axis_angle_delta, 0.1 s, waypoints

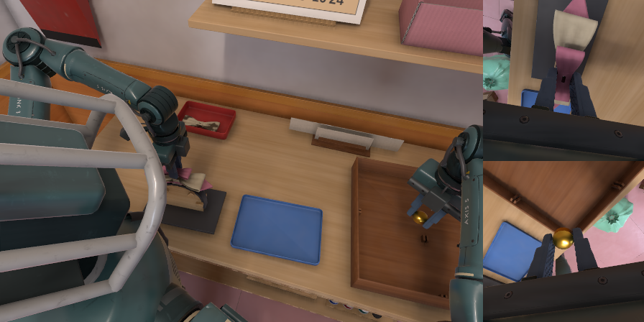R 513 -391 233, -1 0 -100, -27 -96 1, 26. L 321 135 180, 0 0 -100, 92 40 0, 19. Base. Camera 43 -272 783, 51 37 -77, 60 -80 1

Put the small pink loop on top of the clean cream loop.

right position: 0.0 0.0 0.0; rotation: -0.02 -0.54 0.84 0.3; gripper: 0.0
left position: 0.0 0.1 -0.2; rotation: -0.15 -0.52 0.84 0.4; gripper: 1.4
base: 0.0 0.0 0.0
